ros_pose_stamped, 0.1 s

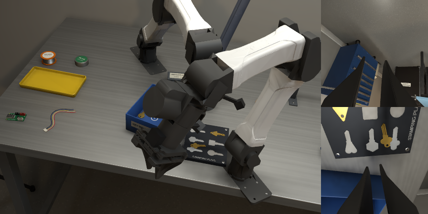R 125 147 77, 19 -8 -98, 49 87 3, 16. L 331 303 148, 54 1 -84, -19 98 -11, 28. Camera 589 763 796, -37 -66 -66, -89 45 5
right_pose: {position: {x: 0.1249, y: 0.1474, z: 0.0772}, orientation: {x: 0.251, y: 0.962, z: -0.013, w: 0.104}}
right_gripper: {position: 0.0161}
left_pose: {position: {x: 0.3313, y: 0.3032, z: 0.1484}, orientation: {x: -0.108, y: 0.953, z: -0.026, w: 0.283}}
left_gripper: {position: 0.0282}

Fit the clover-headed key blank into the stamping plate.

right_pose: {position: {x: 0.1481, y: 0.1073, z: 0.0993}, orientation: {x: 0.274, y: 0.953, z: 0.034, w: 0.128}}
